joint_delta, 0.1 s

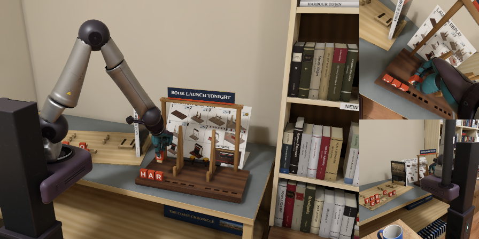R joints 58 30 7 120 -105 -27 57, 393 -250 156, 0 0 -100, 100 7 0, 11, tips 15 33 124, 23 59 125, 7 59 125, -10 42 56, -22 42 51. Torso joints 795. Base. Camera -788 -826 802, 86 35 -36, 38 -93 -1

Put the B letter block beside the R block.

R536567492463524492434489t501519493i498489496m499490496r500500500l500500500
